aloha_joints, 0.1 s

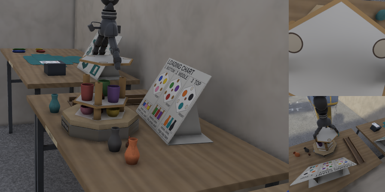R joints 107 39 -115 119 -71 5 77, 661 -183 261, 0 1 -100, -1 100 1, 152, tips 0 -112 162, 15 112 164, -15 112 164. Torso joints 766. Base. Camera 151 -1544 507, 44 86 -25, 90 -44 7
[1.873, 0.684, -2.003, 2.075, -1.247, 0.085, 1.346, 1.00, 0.000, -0.112, 0.162, 0.015, 0.112, 0.164, -0.015, 0.112, 0.164, 0.766, 0.000, 0.000, 0.000]

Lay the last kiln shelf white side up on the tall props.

[1.884, 0.727, -2.030, 2.119, -1.241, 0.072, 1.343, 1.00, 0.000, -0.094, 0.172, 0.015, 0.096, 0.172, -0.015, 0.096, 0.173, 0.766, 0.000, 0.000, 0.000]
